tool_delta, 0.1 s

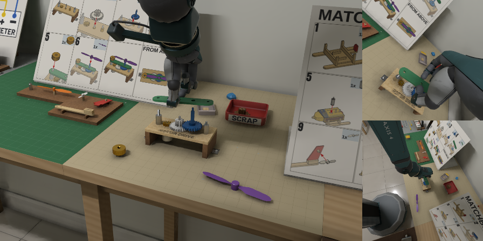R 5 274 604, -2 100 -1, 36 2 93, 11, tips 17 26 106, 18 59 108, 7 45 65. Base. Camera 364, 1 46 89, 100 -2 0

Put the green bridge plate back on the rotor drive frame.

R501500508502500500496t500502499i500496498m500500500
